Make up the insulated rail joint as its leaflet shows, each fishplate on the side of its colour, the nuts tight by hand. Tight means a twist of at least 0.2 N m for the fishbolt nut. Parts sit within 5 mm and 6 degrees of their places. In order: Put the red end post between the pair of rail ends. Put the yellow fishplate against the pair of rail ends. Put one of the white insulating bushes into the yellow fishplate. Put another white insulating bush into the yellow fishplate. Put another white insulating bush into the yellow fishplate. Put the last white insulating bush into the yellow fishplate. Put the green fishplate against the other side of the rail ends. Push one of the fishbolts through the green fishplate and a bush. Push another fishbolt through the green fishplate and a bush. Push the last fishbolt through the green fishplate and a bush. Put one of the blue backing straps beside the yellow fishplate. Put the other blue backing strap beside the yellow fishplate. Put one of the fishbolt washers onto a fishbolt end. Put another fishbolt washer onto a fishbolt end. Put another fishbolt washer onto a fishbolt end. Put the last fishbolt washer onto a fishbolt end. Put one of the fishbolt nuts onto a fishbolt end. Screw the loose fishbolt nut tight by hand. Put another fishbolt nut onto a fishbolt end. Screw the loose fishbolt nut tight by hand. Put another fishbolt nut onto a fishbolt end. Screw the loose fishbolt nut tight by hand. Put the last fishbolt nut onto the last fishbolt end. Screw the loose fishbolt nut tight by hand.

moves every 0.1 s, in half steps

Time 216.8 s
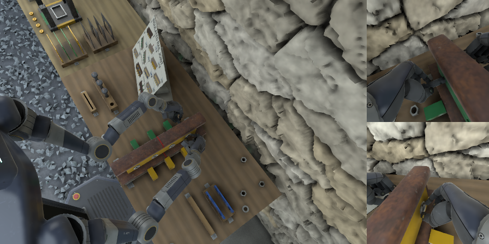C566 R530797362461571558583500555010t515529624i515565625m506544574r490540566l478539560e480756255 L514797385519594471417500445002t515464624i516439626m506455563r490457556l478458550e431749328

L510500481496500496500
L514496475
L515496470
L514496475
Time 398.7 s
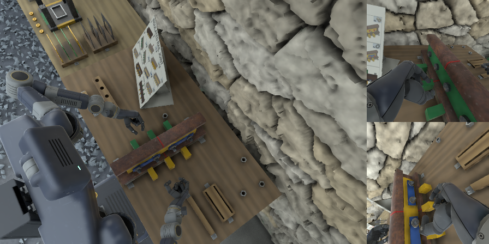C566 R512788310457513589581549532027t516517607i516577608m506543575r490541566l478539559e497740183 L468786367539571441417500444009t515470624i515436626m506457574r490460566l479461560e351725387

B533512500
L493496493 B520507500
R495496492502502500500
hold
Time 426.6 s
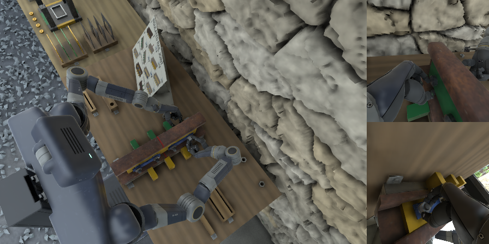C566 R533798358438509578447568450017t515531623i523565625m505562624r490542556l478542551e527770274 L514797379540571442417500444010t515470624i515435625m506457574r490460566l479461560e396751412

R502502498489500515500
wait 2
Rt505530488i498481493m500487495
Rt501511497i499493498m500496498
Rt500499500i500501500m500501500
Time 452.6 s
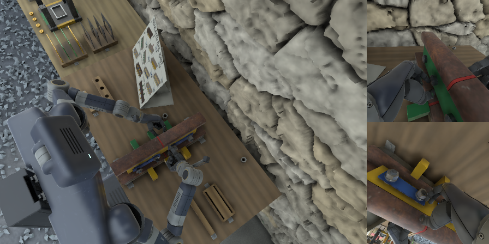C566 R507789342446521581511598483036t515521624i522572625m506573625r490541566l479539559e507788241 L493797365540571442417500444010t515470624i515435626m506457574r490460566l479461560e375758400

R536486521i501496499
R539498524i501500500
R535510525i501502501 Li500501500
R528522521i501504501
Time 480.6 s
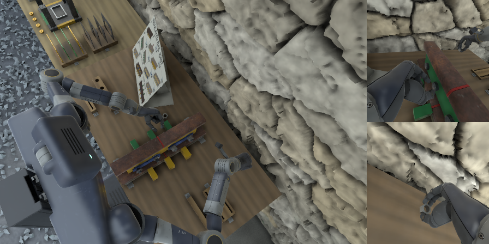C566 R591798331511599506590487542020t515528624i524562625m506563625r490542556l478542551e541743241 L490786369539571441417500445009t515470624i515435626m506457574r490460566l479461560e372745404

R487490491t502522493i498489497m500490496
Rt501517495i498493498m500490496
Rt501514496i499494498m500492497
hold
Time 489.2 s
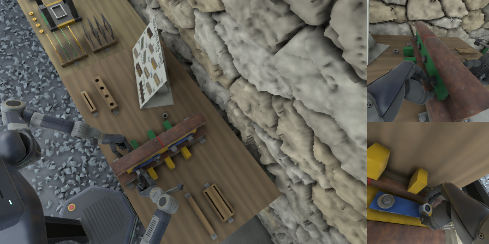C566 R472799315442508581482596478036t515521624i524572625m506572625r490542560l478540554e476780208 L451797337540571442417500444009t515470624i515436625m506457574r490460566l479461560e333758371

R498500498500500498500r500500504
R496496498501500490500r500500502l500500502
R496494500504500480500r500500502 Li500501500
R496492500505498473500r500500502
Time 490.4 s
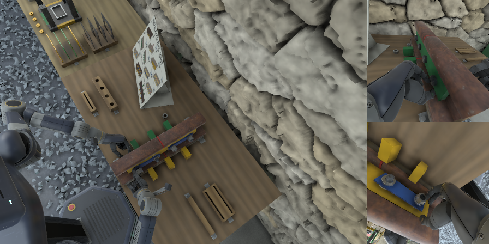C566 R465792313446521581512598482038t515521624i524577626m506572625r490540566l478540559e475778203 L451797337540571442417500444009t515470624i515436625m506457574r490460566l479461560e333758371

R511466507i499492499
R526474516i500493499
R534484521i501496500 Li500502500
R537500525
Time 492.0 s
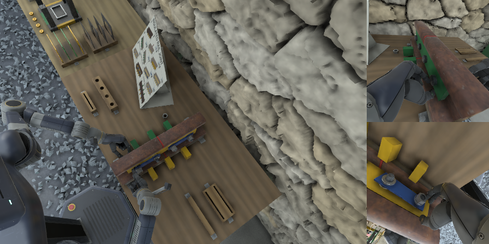C566 R465792313446521581512598482039t515521624i524577626m506573625r490540566l478540559e475779204 L451797337540571441417500444009t515470624i515436625m506457574r490460566l479461560e333758371

R511466505i499492499e529478511
R526474516i500493499
R536486523
R534500523i501501500
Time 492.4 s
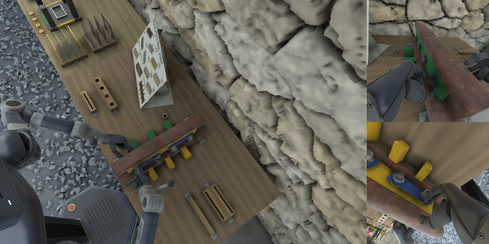C566 R469787316446521581511598482034t515521624i523568625m505572625r490540566l478540559e481775207 L451797337540571442417500444009t515470624i515437625m506457574r490460566l479461560e333758371

R534510521i501503501m501500501 Li500498500
R528522519i500503501m501504502
R518534514m502508503
R498538504i500501500m502511503
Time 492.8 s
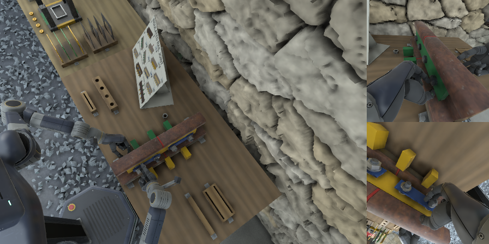C566 R476790320446521581512598482032t515521624i524572626m506566623r490540566l478540559e482775210 L451797338540571442417500444009t515470624i515437625m506457574r490460566l479461560e333758371

R483534494m501511503
R470524483m500508502e478514482 Li500497501
R461516476
R461502474m499500500
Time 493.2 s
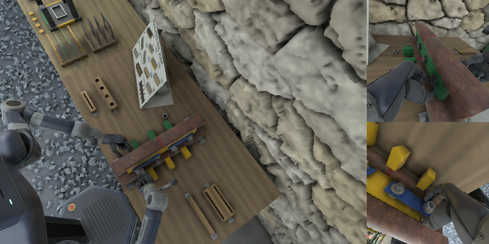C566 R472796318446521581512598482039t515521624i524572626m508579627r490540566l478540559e477778207 L451797338540571441417500444009t515470624i515436625m506457574r490460566l479461560e332758371

R465490475m499496499
R470480479m499495498 Li500499500
R481470486i499494499
R496464496i499492499
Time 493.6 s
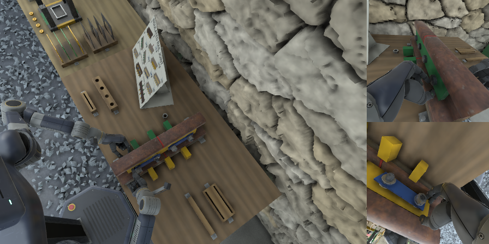C566 R465792313446521581512598482039t515521624i524578626m506574625r490540566l478540559e475779204 L451797337539571441417500444009t515470624i515436625m506457574r490460566l479461560e333758371

R511466507m500499500
R526476516i499493499
R536486521
R538498522i501500500e526482520
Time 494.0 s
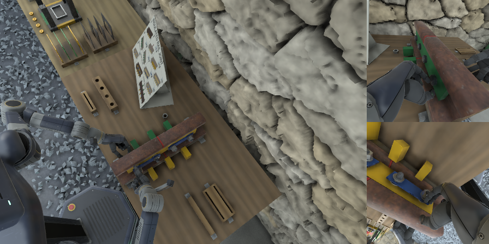C566 R469787316446521581511598482034t515521624i523568625m506573625r490540566l478540559e480776208 L451797337540571442417500444010t515470624i515435625m506457574r490460566l479461560e333758371

R532510521i501503500e520486518
R528522519i501504500
R516532515m501507502 Li500499501
R498536504m501510503 L502500496
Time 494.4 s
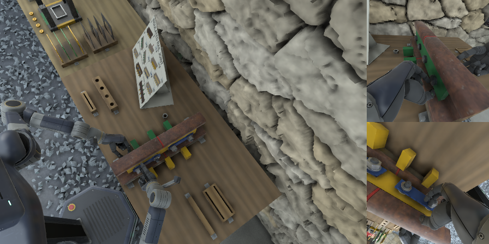C566 R476790320446521581512598482032t515521624i524572625m506566623r490540566l478540559e482775211 L451797338540571442417500444009t515470624i515436625m506457574r490460566l479461560e333758371

R483536494m501510503
R470526483i500500501m500508503
R464518477
R474508482
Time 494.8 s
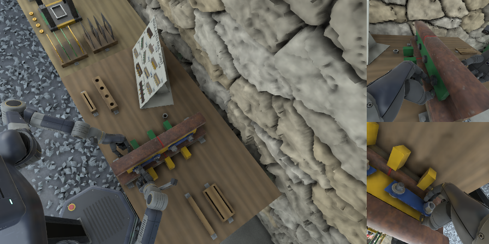C566 R471796318446521581512598483038t515521624i524572626m507578627r490540566l478540559e477779208 L451797338540571442417500444009t515470624i515436626m506457574r490460566l479461560e333758371

Rm499497499 Li500499500
Rm499496498
Rm500496498 Li500500499
Rm500497499
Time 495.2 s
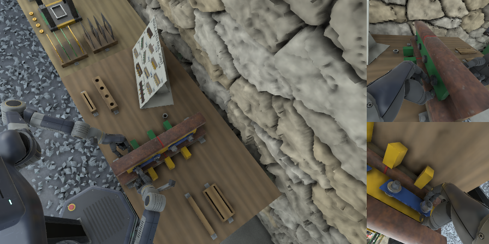C566 R470796317446521581512598483037t515521624i524573626m506574625r490540566l478540559e476780207 L451797338540571442417500444009t515470624i515435626m506457574r490460566l479461560e333758371

Ri499499499
R500500496
hold
Rm500498500 Li500501500
R500498496i500499500
hold
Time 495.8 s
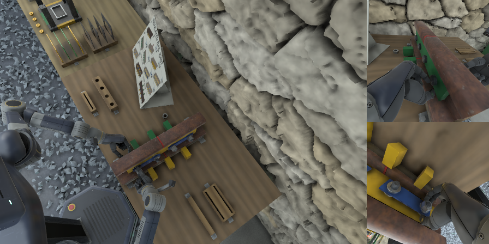C566 R470797317446521581512598483036t515521624i523573625m506573625r490540566l478540559e476780207 L451797337540571441417500444010t515470624i515435625m506457574r490460566l479461560e333758371

hold
R485492487
R470484479e490500483
R470476479i500497500
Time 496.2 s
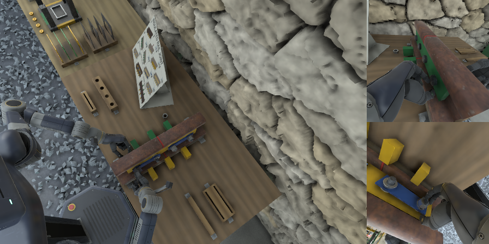C566 R466795315446521581512598482038t515521624i524577626m506572625r490540566l478540559e474780205 L451797338539571441417500444010t515470624i515435625m506457574r490460566l479461560e333758371

R481468486i499494499m500501500
R498466496i499492499
R513468507 Li500501501
R526476516i500495499
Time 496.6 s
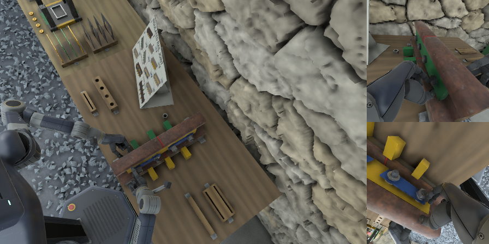C566 R466788315446521581512598482035t515521624i523570625m506573625r490540566l478540559e477778206 L451797337540571442417500444009t515470624i515435626m506457574r490460566l479461560e333758371

R534484523i501498500
R534498523i501502500
R534510521i501503501
R526522518e509496511 Li500500499
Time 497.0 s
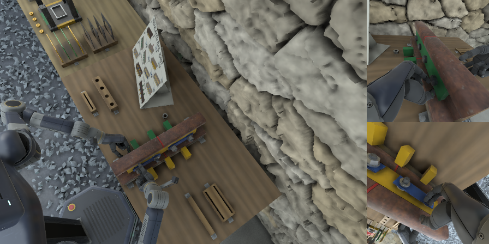C566 R474788319446521581512598482032t515521624i524571625m506566623r490540566l478540559e482775210 L451797337540571442417501444009t515470624i515436626m506457574r490460566l479461560e333758371

R515532513i500502500m501507502 Li500500499
R500536504m501509503
R483536494m501511503
R468526483m500509503 Li500499500
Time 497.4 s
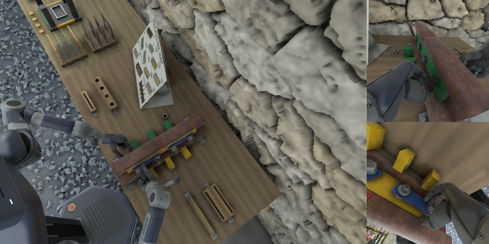C566 R475795320447521582512598483036t515521624i524572625m508573625r490540566l478540559e480777210 L452797338540571442417500444009t515470624i515437625m506457574r490460566l479461560e333758371

R457518476m499508502
R453504472
R463490474m499497499 Li500499500
R474478478i499497500m500495499e497496486
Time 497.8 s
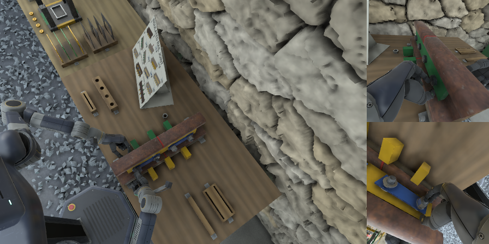C566 R466795315446521582512598483041t515521624i525578626m506576626r490540566l478540559e474781206 L451797337540571441417500444010t515470624i515435625m506457574r490460566l479461560e333758371

R481470486i499494500m500495499
R485474489i499491499 Li500500501
R491486493i499490499
R502516498i500497500
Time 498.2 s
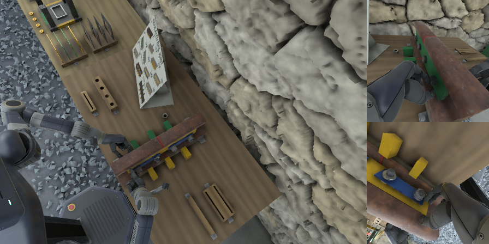C566 R463791313446521581512598483035t515521624i523570625m506573626r490540566l478540559e475779205 L451797337540571441417500444010t515470624i515435626m506457574r490460566l479461560e333758371

R513540507i500501500
R528538517i500502500
R536522523i500503500
R525508514
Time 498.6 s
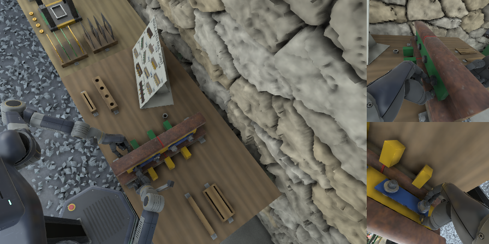C566 R468798317446521581511598483036t515521624i523573625m506573626r490540566l478540559e474781207 L451797337540571442417500444009t515470624i515436626m506457574r490460566l479461560e333758371

hold
Li500499500
hold
R500500496502500500500 Li500499499
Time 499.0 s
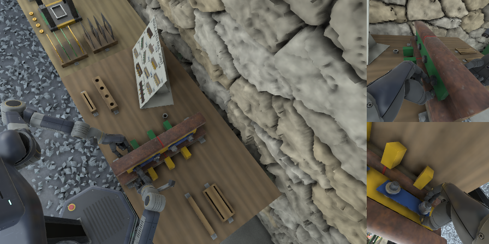C566 R470798317446521581512598483036t515521624i523573625m506573626r490540566l478540559e475780207 L451797337540571442417500444009t515470624i515436626m506457574r490460566l479461560e333758371

R507504487509500505500
R514506477517500506500e465514471
R512502477525500485500
R505500485530500461500
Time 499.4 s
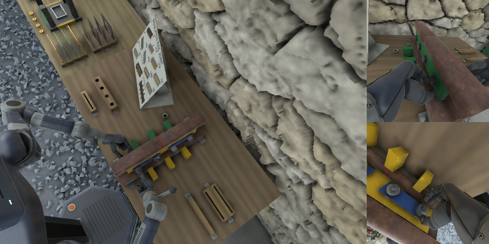C566 R472798314447512584518598497036t515521624i523573625m506573626r490540566l478540559e467783202 L451797337539571441417500444010t515470624i515435625m506457574r490460566l479461560e333758371

R496500498533498450500 Li500500501
R493500507531500453500e433522476
R491498509521500472500
R491498509507500491500
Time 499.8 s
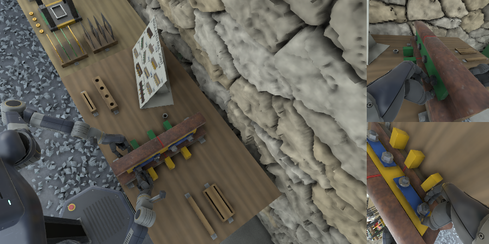C566 R471798316449511586544588515036t515521624i523573625m506573626r490540566l478540559e454788197 L451797337540571441417500444010t515470624i515435626m506457574r490460566l479461560e333758371

hold
R498500500500500500500 Li501501500
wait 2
Rt500504500i500497500m500495500
Ri500496500
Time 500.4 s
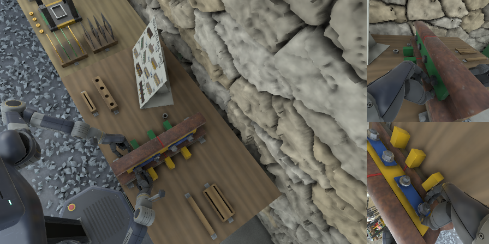C566 R470798316450511586544588515035t515522624i523572625m506572626r490540566l478540559e454788198 L451797338540571442417500444009t515470624i515436626m506457574r490460566l479461560e333758371

Rt500504500i500496500m500495500
Rt500504500i500496500m500494500
Ri500496500 Li500500499
Rt500503500i500496500m500500499
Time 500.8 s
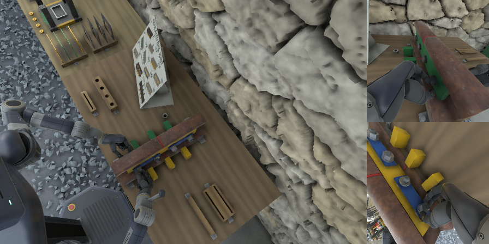C566 R470799316450511586544588515024t515527624i523567625m506566626r490540566l478540559e454788198 L451797337540571441417500444009t515470624i515436625m506457574r490460566l479461560e333758371

Rt500501500i501500500m500498499
Rt501516495i499493498m499490496r500500498l501500499
Rt503531488i498485495m499482493r500500497l501500498 Li500500501
Rt505541480i497479492m499477489r500500497l501500497
R500498498496500504500t505539481r500500497
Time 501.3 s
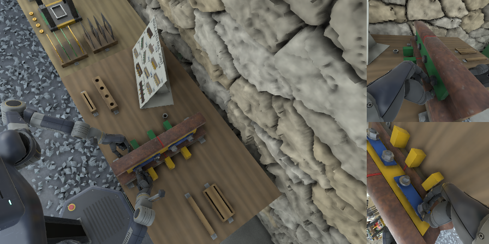C566 R470798316449511586544588515018t515531623i524566625m506563625r490540564l479540557e454788198 L451797337540571441417500444009t515470624i515436625m506457574r490460566l479461560e333758371

R504500498479500530500t505538481i497477491r500500497l501500498
R506500499462502558500r500500497l500500498e583478542
R506500499451502571500i496478492r500500497l500500498 Li500501500
R506498499449500573500t509539480i496480492r500500497l500500498
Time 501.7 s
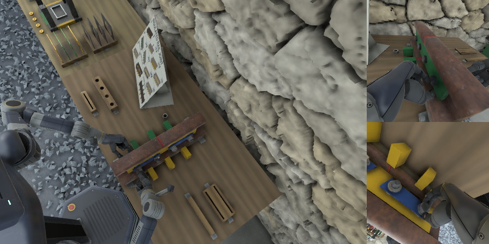C566 R470798316445512583509599491017t510531623i525563625m509563625r490540560l479540554e468784205 L451797337540571442417500444009t515470624i515436626m506457574r490460566l479461560e333758371

R504500500449500573500e576462557
R504500500451500573500t513539480m496479490r500501498l500501498 L499500494500500500500
R504500500451500573500
R504500498453500569500t516538480e536476557
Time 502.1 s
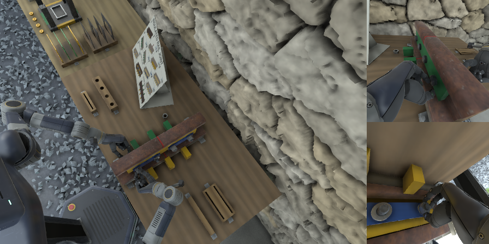C566 R470798317439509578457580457013t509532623i526563625m500558624r491540558l479541552e481778218 L451797337540571442417501444009t515470624i515436626m506457574r490460566l479461560e332758371

R504502498470500543500t515538480i494480491m505487493r499501499l500501499
Ri493476490m504493497
hold
Rt513536481i494473489r500502499
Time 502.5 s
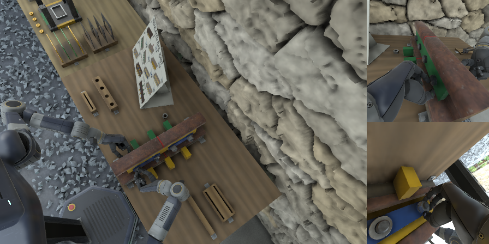C566 R470797317437507577444564448011t512534622i526566625m504554622r490541557l478542551e484776222 L451797337540571442417501444010t515470624i515435626m506457574r490460566l479461560e332758371

Rt510527488i495479492m501495497r500501499
R506508497t503510497i499492498m500498499r500499500 Li500501499
Rt498500500i503499500m500502501
Rt499499500i501501500m499503501
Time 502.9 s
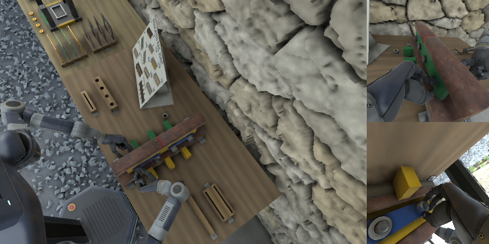C566 R470797317437507577444564448013t513532623i525568626m504554622r490541557l478542551e484776222 L451797337540571442417501444010t515470624i515435625m506457574r490460566l479461560e333758371

Rt499498499i501503499m500504500
Rt500497499i501504499m500505500
Rt502490501i499508500m500516502r500500502l500499504 Li500501500
Rt503491502i498505501m501520503r500499506l500499503
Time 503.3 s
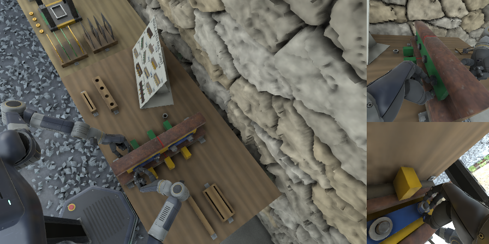C566 R470797317437507577443564448024t512527623i526573625m503560623r490541557l478541552e484776222 L451797337540571442417500444010t515470624i515435625m506457574r490460566l479461560e333758371

Ri498500500m504519502r500499505l501497504
Ri499497500m503506501l501498503 Li500501500
Rt501500500i499497500m502498500r500500502l501499503
R501500490r500500502
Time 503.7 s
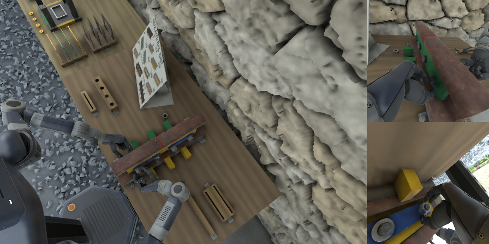C566 R471798317437508577444564448038t515521624i524573625m506575625r490540562l479539557e484776222 L451797337540571442417500444009t515470624i515436625m506457574r490460566l479461560e332758371

R504500483504500496500m500497500r500500502l500500502
R505498485519500470500r500500502
R503498488537500444500l500500502
R499498490546500433500r500501502e462520443
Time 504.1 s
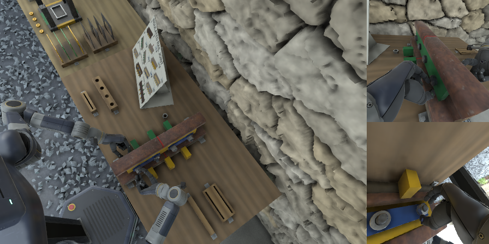C566 R472798314439510579460581458036t515521624i524572626m506572625r490540565l479539559e481778216 L451797337540571442417500444009t515470624i515436625m506457574r490460566l479461560e332758371

R497500494547500431500e452526444
R498500496547500431500
R498500496547500431500
R498500496545500431500e405536457
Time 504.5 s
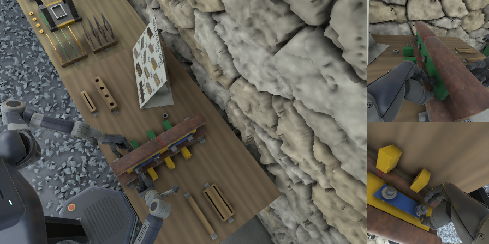C566 R472799314445512583510599492036t515521624i524572626m506572625r490541566l479539560e466786204 L451797337540571442417500444009t515470624i515436625m506457574r490460566l479461560e332758371

R498500498545500431500e400530460
R494498503547500431500e402520460
R493498507544502435500
R491500509526502459500e471492469
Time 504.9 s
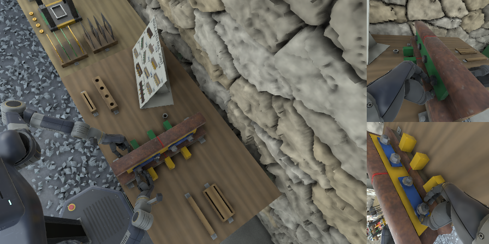C566 R471798315451509587558578524036t515521624i524572626m506572625r490541566l479539560e446790195 L451797337540571442417500444009t515470624i515436625m506457574r490460566l479461560e333758371

R491500507e505492489 Li500501500
R494500505
hold
hold
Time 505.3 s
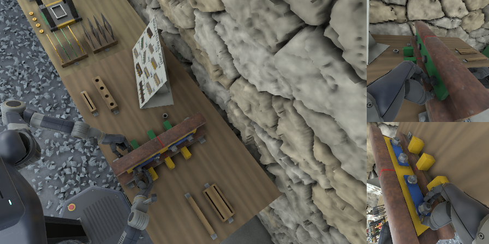C566 R470798316452510587562574526036t515521624i524572626m506572625r490541566l479539560e446789194 L451797337540571442417500444009t515470624i515436625m506457574r490460566l479461560e333758371

hold
Rt500504500i500494500m500495500
hold
Rt500504500i500494500m500495500
Rt500503500i500494500m500495500
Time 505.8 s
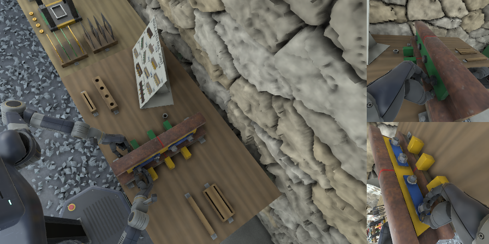C566 R470798316452510587562574526026t515525624i524567626m506568625r490541566l479539560e446789194 L451797337540571442417500444009t515470624i515436625m506457574r490460566l479461560e333758371

Rt500503500i500499499m501500500 Li500500501
Rt500503500i500500499m500501500
Rt500504500 Li500499500
Rt500504500
Rt500506498i499496499m500495498r500500499
Rt502522492i498488496m500487495r500500497l500501498
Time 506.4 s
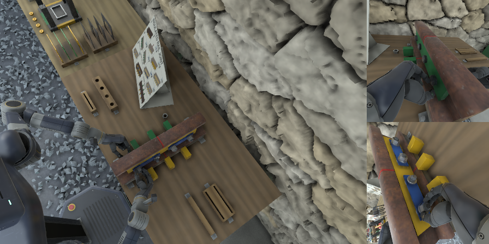C566 R470798316452509587562574526022t515529624i524567625m506567625r490541566l479539560e446789194 L451797337540571442417500444009t515470624i515436625m506457574r490460566l479461560e333758371

Rt504536483i497480493m499481491l501500497
Rt505539480i497478492m499480491r500500497l501501497
R502500496493500513500i497478492r500500497l501501497
R506500497477500534500i497477492r500500497
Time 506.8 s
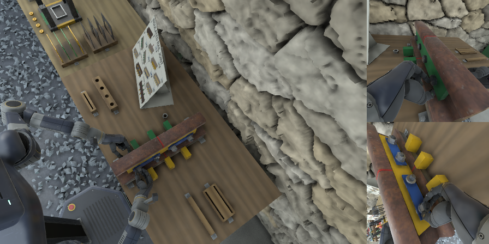C566 R470798317451509587556579523018t514532623i525566625m506564624r490541562l479540556e446789195 L451797337540571442417500444010t515470624i515435626m506457574r490460566l479461560e333758371

R508500497465500552500r500500497l500500498e546512554
R506502495462500558500m500483492r500500497l500500498e571496547
R506502495461500556500t510538480i495480492l500500498
R506502495459500556500r500501497l500501498
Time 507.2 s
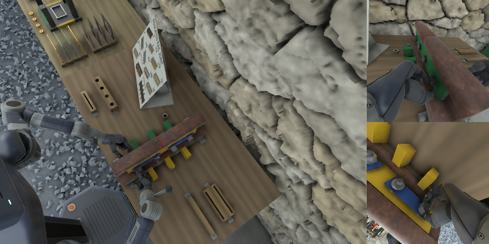C566 R470798317447511584523597501017t510532623i525563625m507564624r490540559l479540553e459789205 L451797337540571442417500444009t515470624i515436625m506457574r490460566l479461560e333758371

R504500496468500543500
R504500496484500522500t513539479l500501498
hold
Rt513539480i496480492r499501499l500501499
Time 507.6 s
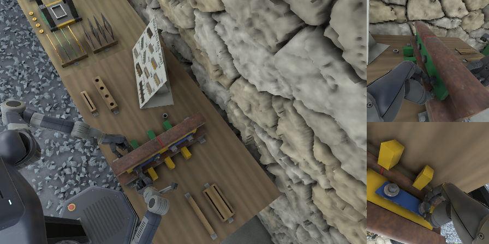C566 R470798317445512582503599487017t511532623i524564625m507564624r490541557l478541551e468786209 L451797337540571442417500444009t515470624i515436625m506457574r490460566l479461560e333758371

hold
R504502496489500513500e521486506
R504504496474500539500t513539479r500501499
R504504496463500554500
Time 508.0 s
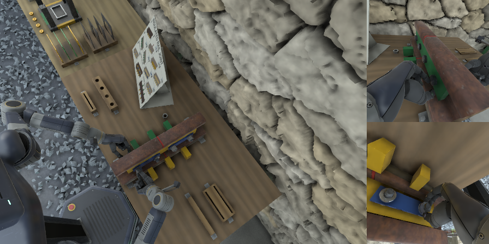C566 R470798317442511581484596476017t510531623i523564625m507564624r490543556l478542551e472784211 L451797337540571442417500444010t515470624i515435625m506457574r490460566l479461560e333758371

R504504496458500560500e553470543
R504504496458500560500t515540479
R504504496458500560500
R504502496467498548500
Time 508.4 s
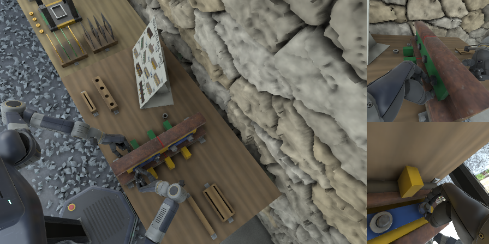C566 R470798317438508578448569451014t508533622i523563624m507563624r490543555l478542551e481779221 L451797337540571442417500444009t515470624i515436625m506457574r490460566l479461560e333758371

R504502496482500524500t518541478i497478491m498481492
hold
Rt521541477i497477491
hold
